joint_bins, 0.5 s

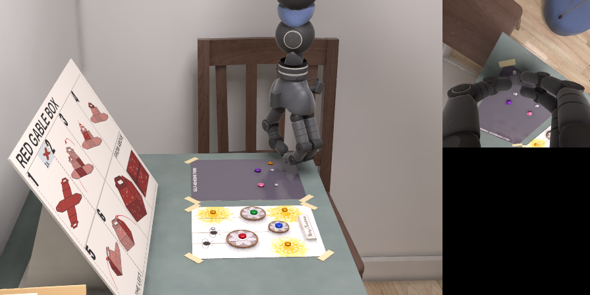R joints -4 119 -34 133 -43 -1 44, 375 -603 823, 0 0 -100, 18 98 0, 14, tips 0 -19 159, 15 17 160, -15 18 160. Torso joints 639. Base. Camera 1353 211 1426, -63 -66 -42, -72 69 1

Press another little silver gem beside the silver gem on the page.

80 108 207 115 93 131 134 24 128 128 128 128 128 128 128 128 128 128 128 128 128
